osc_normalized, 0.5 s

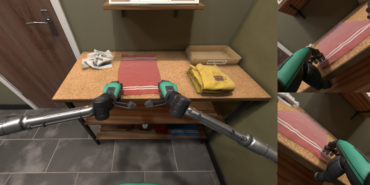R 558 -118 807, 41 0 -91, 91 4 41, 68, tips 15 6 124, 21 88 126, 4 89 125, -13 89 122, -28 91 109. L 553 101 806, 42 -2 -91, -91 5 -42, 66, tips 15 -7 124, 21 -87 125, 4 -87 125, -13 -88 122, -27 -90 109. Base. Head 0 38. Camera 158 0 1257, 68 0 -74, 0 -100 0

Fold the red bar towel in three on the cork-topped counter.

[0.003, -0.001, -0.055, 0.000, -0.013, 0.000, -0.42, 0.000, 0.000, 0.000, 0.000, 0.000, 0.000, 0.000, 0.000, 0.000, 0.000, 0.000, 0.000, 0.000, 0.000, 0.000, -0.004, 0.001, -0.058, 0.000, 0.000, 0.000, -0.37, 0.000, 0.000, 0.000, 0.000, 0.000, 0.000, 0.000, 0.000, 0.000, 0.000, 0.000, 0.000, 0.000, 0.000, 0.000, 0.000, 0.000, 0.000, 0.000, 0.000]
